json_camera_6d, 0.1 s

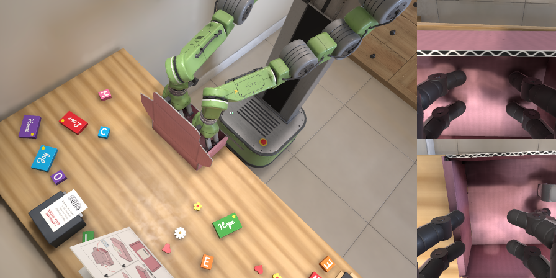R -120 -94 1220, -15 43 89, 71 67 -21, 43, tips 19 -30 146, 18 29 146, -18 30 146, -18 -32 146. L -32 5 1255, -21 50 84, 70 68 -23, 43, tips 18 30 146, 18 -29 147, -18 -31 147, -18 30 146. Base. Camera 1140, 13 -44 -89
{"right": {"position": [-0.120, -0.094, 1.220], "rotation": [0.691, -0.597, 0.407, 0.708, 0.674, -0.212], "gripper": 0.043, "thumb": [0.019, -0.030, 0.146], "index": [0.018, 0.029, 0.146], "middle": [-0.018, 0.030, 0.146], "ring": [-0.018, -0.032, 0.146]}, "left": {"position": [-0.032, 0.005, 1.255], "rotation": [0.682, -0.541, 0.492, 0.700, 0.677, -0.227], "gripper": 0.043, "thumb": [0.018, 0.030, 0.146], "index": [0.018, -0.029, 0.147], "middle": [-0.018, -0.031, 0.147], "ring": [-0.018, 0.030, 0.146]}, "base": [0.000, 0.000, 0.000]}

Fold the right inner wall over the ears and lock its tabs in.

{"right": {"position": [-0.119, -0.094, 1.217], "rotation": [0.690, -0.603, 0.399, 0.712, 0.664, -0.228], "gripper": 0.027, "thumb": [0.019, -0.022, 0.145], "index": [0.018, 0.018, 0.144], "middle": [-0.018, 0.018, 0.144], "ring": [-0.018, -0.021, 0.145]}, "left": {"position": [-0.026, -0.004, 1.238], "rotation": [0.653, -0.510, 0.560, 0.714, 0.662, -0.228], "gripper": 0.070, "thumb": [0.018, 0.041, 0.146], "index": [0.018, -0.046, 0.148], "middle": [-0.018, -0.038, 0.146], "ring": [-0.018, 0.038, 0.146]}, "base": [0.000, 0.000, 0.001]}
